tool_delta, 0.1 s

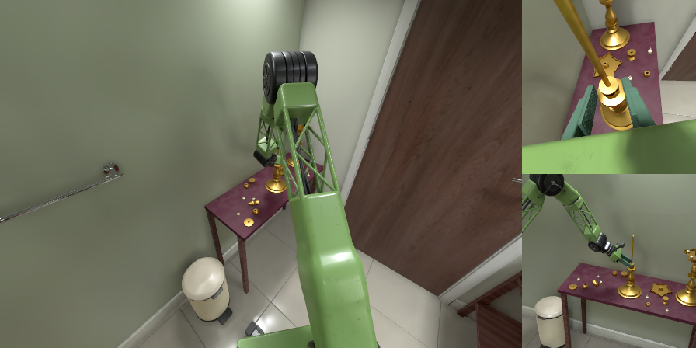R 103 600 980, 35 58 74, 90 0 -43, 41. Base. Head -9 35. Camera 1504, 0 58 81, 100 0 0

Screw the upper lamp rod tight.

R499499509493500505500 B500500500 E501500
